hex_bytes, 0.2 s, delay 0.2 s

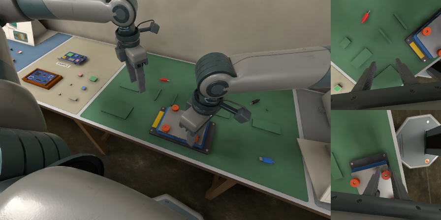R 96 458 240, 0 100 0, -71 0 -71, 33. L -108 409 445, 0 100 0, 56 0 -83, 60. Base. Camera 512, 0 79 61, 100 0 0

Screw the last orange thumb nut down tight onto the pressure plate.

7FF7FE7FA80B7FB7F6BE5800800800800800800877800800800
